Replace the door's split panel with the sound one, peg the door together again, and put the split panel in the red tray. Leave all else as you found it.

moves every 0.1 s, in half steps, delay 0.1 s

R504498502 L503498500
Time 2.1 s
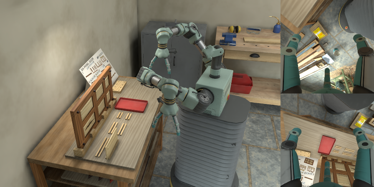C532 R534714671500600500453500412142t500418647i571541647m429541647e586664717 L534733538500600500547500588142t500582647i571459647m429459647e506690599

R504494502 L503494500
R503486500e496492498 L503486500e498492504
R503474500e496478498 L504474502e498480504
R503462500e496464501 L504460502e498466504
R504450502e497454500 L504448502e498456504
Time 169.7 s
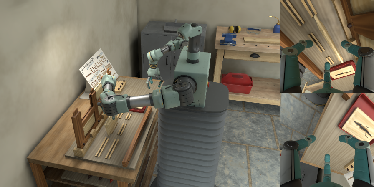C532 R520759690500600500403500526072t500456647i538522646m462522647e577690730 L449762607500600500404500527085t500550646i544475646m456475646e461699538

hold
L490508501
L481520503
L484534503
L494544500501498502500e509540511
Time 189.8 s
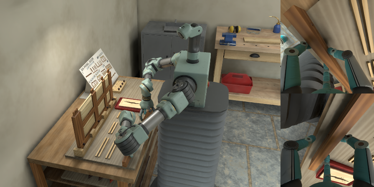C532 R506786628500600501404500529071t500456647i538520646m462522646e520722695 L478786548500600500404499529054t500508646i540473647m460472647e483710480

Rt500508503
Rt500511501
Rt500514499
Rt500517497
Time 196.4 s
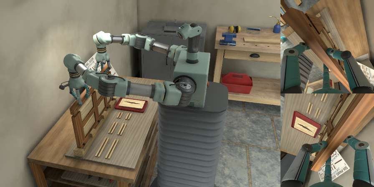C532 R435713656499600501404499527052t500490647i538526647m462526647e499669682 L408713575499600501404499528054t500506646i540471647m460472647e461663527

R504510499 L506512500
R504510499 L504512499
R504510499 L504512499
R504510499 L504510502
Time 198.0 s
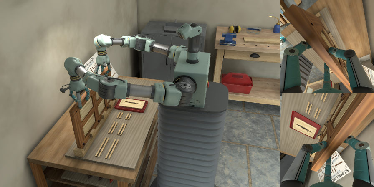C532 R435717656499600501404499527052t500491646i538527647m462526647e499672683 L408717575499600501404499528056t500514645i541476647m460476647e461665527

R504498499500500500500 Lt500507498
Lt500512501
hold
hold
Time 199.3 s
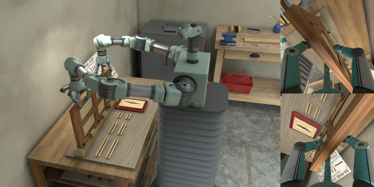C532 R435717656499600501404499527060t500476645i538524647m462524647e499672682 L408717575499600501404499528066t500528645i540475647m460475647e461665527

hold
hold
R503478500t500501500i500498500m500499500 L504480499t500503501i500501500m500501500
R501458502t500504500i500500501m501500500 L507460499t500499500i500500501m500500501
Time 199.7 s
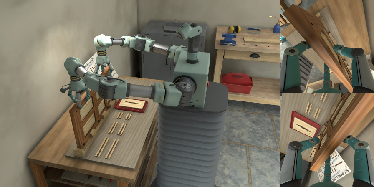C532 R435717656499600501404499527066t500468646i538524647m462524647e499672682 L408716575499600500404499528066t500529645i540475647m460475647e461665527

R502432509t500504499i499500500 L515438495t500501500i501499500m499499500
R510422521 L528430489t500502500i503499500m497499500
R535434546499498498500t500500499 L556438473500498500500t500504500i504498500m496498500
R563456573t500492501i500499499m500499500e543486566 L585454458t500516501i506497500m494497500
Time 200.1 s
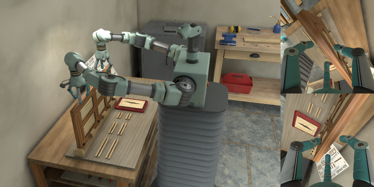C532 R436706659499600501404499527063t500472645i537524647m462524647e501664683 L412706574499600501404499527071t500531646i543474647m458474647e463659524

R589480587499496498500t500489501i501498499m500498500 L606468445499498498500t500516501i503499500m497499500
R603494591t500489501 L615474440t500513501i500501500m500501500
R608504592500496500500t500492501m500499500 L615476435t500506500i497503499m503503499
R608514592499494498500t500495500 L616476432i496503500m504503500
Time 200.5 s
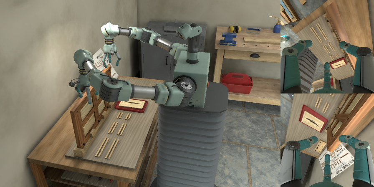C532 R451704674499600500403499525070t500460646i538522646m462522647e514664701 L429702564499600500404499527084t500547647i545474647m456474647e467657505

R604528590499494498500t500497500 L613478429
R597542588500492497500t500498500e585546577 L612476427i498501500
R590560586502492499500e583562568 L607478428
R582572583502490499500 L604478431
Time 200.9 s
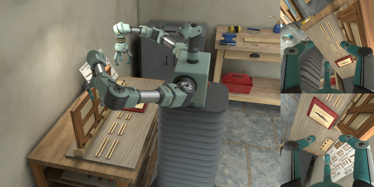C532 R468710688500600500402500520072t500456647i538522646m462522647e531670715 L448698551499600500404499527080t500548647i542476647m458476647e475656488

R578582581499490498500 L592480439
R576584579499490498500 L580482446
R576586579500490500500 L564486458
R574586579500488500500 L549488468
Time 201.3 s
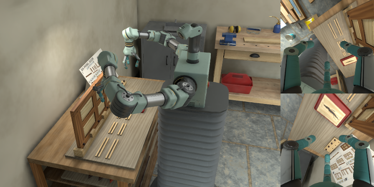C532 R481725702500600500401500515072t500456647i538522646m462522647e546682724 L462695542499600500404499527080t500548646i541476647m459476647e483657478

R574586579500488500500 L534492478
R575584581500488500500 L522494486
R578580584500490500500 L513496491
R580574587500490500500
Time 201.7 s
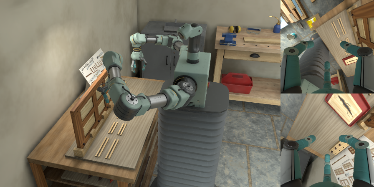C532 R494740716500600500400500508072t500456647i538522646m462522647e562690728 L466695539499600500404499527080t500548646i541476647m459476647e486657475

R583566590500490500500
R586560590502490499500
R588554593503490500500
R588546596501490502500
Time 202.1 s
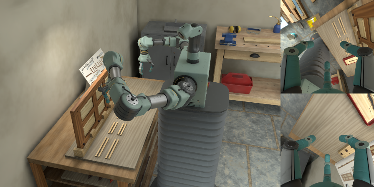C532 R508751731500600500400500502072t500456647i538522646m462522647e578691730 L466694539500600500404500527080t500548646i541476647m459476647e486657474

R591540599500490500500
R591536599500490500500
R591534599500490500500
R591532599501490502500
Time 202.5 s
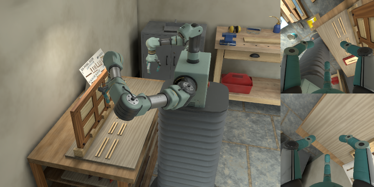C532 R523758748500600499400500496072t500456647i538522646m462522647e590687729 L466694539500600500404500527080t500548646i541476647m459476647e486657474

R588530599501492502500
R585528593503492500500
R576526582502492499500
R566522570
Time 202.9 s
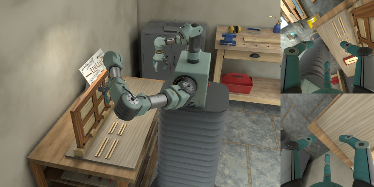C532 R537763764500600500400500491072t500456647i538522646m462522647e595685729 L466694539500600500404500527080t500548646i541476647m459476647e486657475

R551516556500494500500
R538512541
R528506526
R519504516
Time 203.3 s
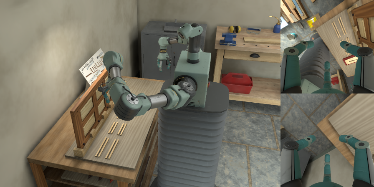C532 R545766772500600499401500489072t500456647i538522646m462522647e595685729 L466694539500600500404500527080t500548646i541476647m459476647e486657475

hold
hold
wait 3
R500496497 L500498497
R499496496 L499498496
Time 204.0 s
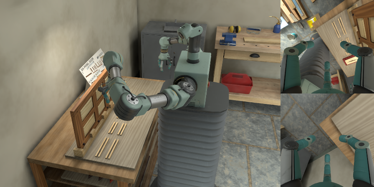C532 R546767774500600500401500489072t500456647i538522646m462522647e595685729 L466694539500600500404500527080t500548646i541476647m459476647e486657475

hold
hold
hold
B500500501
B498499507
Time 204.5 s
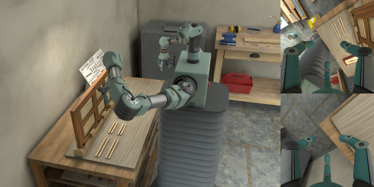C532 R545767773500600500401500489072t500456647i538522646m462522647e595685729 L466694539500600500404500527080t500548646i541476647m459476647e486657474

B495496518
L505498496 B492493532
B490490545
B487487555
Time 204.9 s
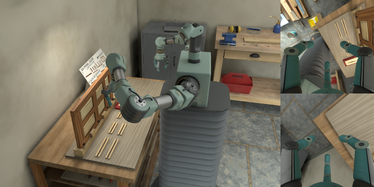C532 R532767772500600500402500480072t500456647i538522646m462522647e586685732 L474695531500600500402500518080t500548646i541476647m459476647e500657469

B485485564
B484484570
B483483574
B483483576
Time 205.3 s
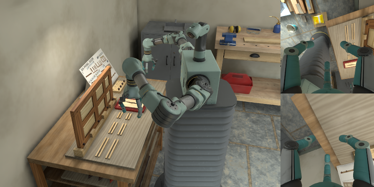C532 R503767764500600500408500460072t500456647i538522646m462522647e564685736 L495694517500600500400500498080t500548646i541476647m459476647e533657461

R500496497 B483484575
B484484570
B485486563
B488488555
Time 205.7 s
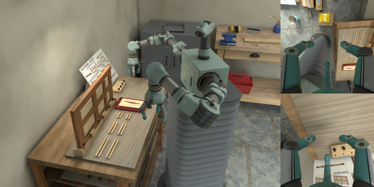C532 R475767750500600500419500442072t500456647i538522646m462522647e540686735 L519694506500600500403500477080t500548646i541476647m459476647e568657460

B490490544
B492493532
B495496519
hold
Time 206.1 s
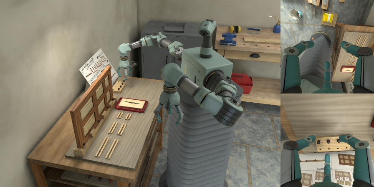C532 R462767741500600500425500434072t500456647i538522646m462522647e529686733 L532694504500600500406500467080t500548646i541476647m459476647e584657462

hold
hold
hold
hold
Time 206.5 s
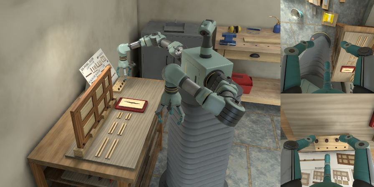C532 R462767741500600500425500434072t500456647i538522646m462522647e529686733 L531695503500600500406500467080t500548646i541476647m459476647e585657462

R502506514500498500500t500502497i498498497m502498497
R498514528500496500500t500507492i490494487m509494487
R492528546500494500500t500511488i490494486m510494486
R492538558500492500500t500511489i490495490m509495490
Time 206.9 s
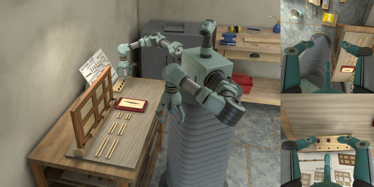C532 R462769745501600499426500433054t500463639i529517636m470517637e527688732 L532694503500600500406500467080t500548646i541476647m459476647e585657462

R492544555t500509493i491495496m509495496
R494548545501494502500i492495499m509495499
R498542528t500504499i496497500m505497500
R500534516t500504500i497498500m504498500
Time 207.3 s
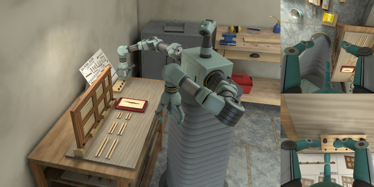C532 R460777754500600499429500430034t500472633i521512632m479512633e522695729 L531694503500600500406500467080t500548646i541476647m459476647e585657462

R502518506t500505500
Rt500498500i496498499m504498498
Rt500502497i491495495m508495495
R502498499t500501499i498499499m502499499
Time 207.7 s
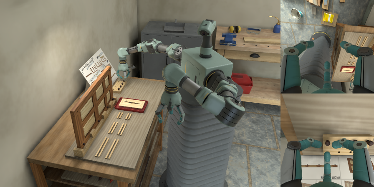C532 R460780755500600500429500430027t500474632i517510631m483510631e521697728 L532694503500600500406500467080t500548646i541476647m459476647e585657462

Rt500507498i495498498m505497498
Rt500502502i505503503m495503503
hold
R503504497m495503502
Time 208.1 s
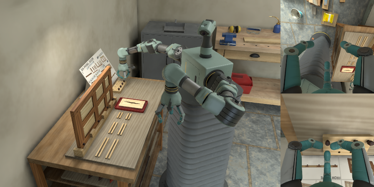C532 R460780755500600500429500430025t500478632i517510632m483510632e520697727 L532694503500600500406500467080t500548646i541476647m459476647e585657462

R500516497i502501501
R499528496
R500532497
R502524499
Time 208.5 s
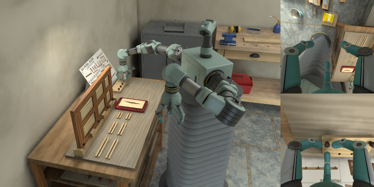C532 R459785754500600500429500430028t500478633i519511633m481511632e519700726 L532694503500600500406500467080t500548646i541476647m459476647e585657462

R504514499
hold
hold
hold
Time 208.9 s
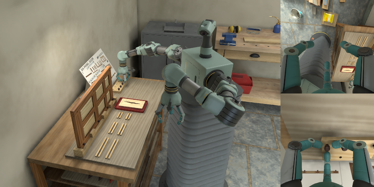C532 R460787754500600500429500430028t500478633i519511633m481511632e518701725 L532694503500600500406500467080t500548646i541476647m459476647e585657462

hold
Rt500505500i496498500m503498500
R502496499t500506500m504498500
Ri496497500m504498500
Rt500504500i496497500m504498500
